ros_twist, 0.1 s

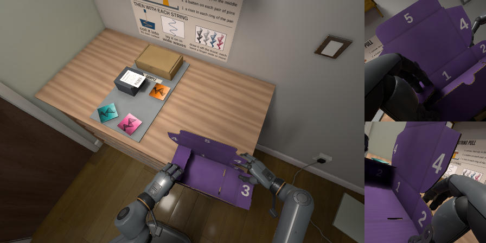R 613 -218 897, 7 59 -80, 56 64 52, 59, tips 18 11 124, 27 88 125, 6 86 124, -16 84 121. L 485 13 930, 53 -21 -82, -81 15 -56, 45, tips 16 -16 123, 26 -79 125, 6 -76 124, -15 -72 121. Base. Camera 403 -68 1636, 41 19 -89, 36 -93 -3

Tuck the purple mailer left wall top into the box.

right_twist: {linear: {x: 0.000, y: 0.000, z: 0.000}, angular: {x: 0.00, y: 0.00, z: 0.00}}
right_gripper: {position: 0.044}
right_thumb: {thumb_x: 0.000, thumb_y: 0.000, thumb_z: 0.000}
right_index: {index_x: 0.000, index_y: 0.000, index_z: 0.000}
right_middle: {middle_x: 0.000, middle_y: 0.000, middle_z: 0.000}
right_ring: {ring_x: 0.002, ring_y: 0.030, ring_z: 0.000}
left_twist: {linear: {x: 0.000, y: 0.000, z: 0.000}, angular: {x: 0.00, y: 0.00, z: 0.00}}
left_gripper: {position: 0.042}
left_thumb: {thumb_x: 0.000, thumb_y: 0.000, thumb_z: 0.000}
left_index: {index_x: 0.000, index_y: 0.000, index_z: 0.000}
left_middle: {middle_x: 0.000, middle_y: 0.000, middle_z: 0.000}
left_ring: {ring_x: 0.000, ring_y: 0.000, ring_z: 0.000}
cmd_vel: {linear: {x: 0.000, y: 0.000}, angular: {z: 0.00}}
